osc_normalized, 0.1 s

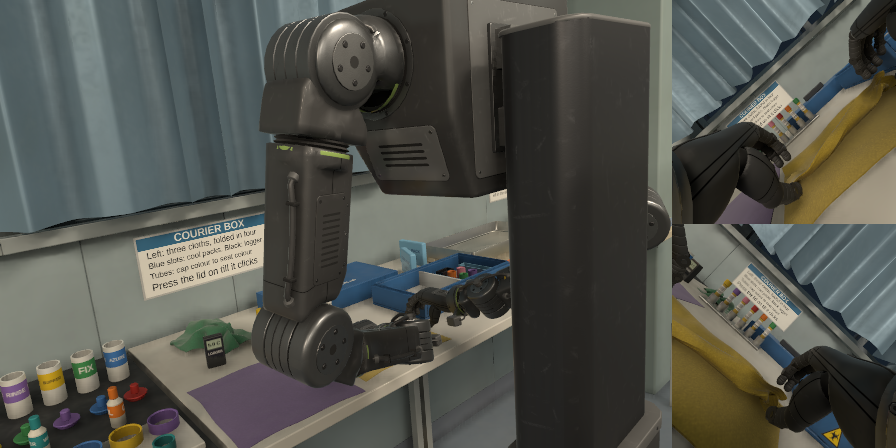R 360 -238 30, 56 1 -83, 83 2 56, 28, tips 12 19 105, 18 60 105, 4 59 105, -11 60 102, -23 62 92. L 345 -45 29, 56 -9 -82, -82 12 -57, 28, tips 13 -19 104, 18 -60 105, 3 -60 105, -10 -60 102, -24 -62 92. Base. Camera -352 564 473, 76 -63 -19, -65 -75 -10

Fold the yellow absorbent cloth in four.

[0.003, -0.001, 0.019, 0.001, 0.026, -0.007, 0.30, 0.000, 0.000, 0.000, 0.000, 0.000, 0.000, 0.000, 0.000, 0.000, 0.000, -0.007, 0.000, 0.000, 0.000, 0.000, 0.000, -0.003, 0.017, 0.007, 0.029, 0.000, 0.32, 0.000, 0.000, 0.000, 0.000, 0.000, 0.000, 0.000, 0.007, 0.000, 0.000, 0.000, 0.000, 0.000, 0.000, 0.000, 0.000, 0.000, 0.000]
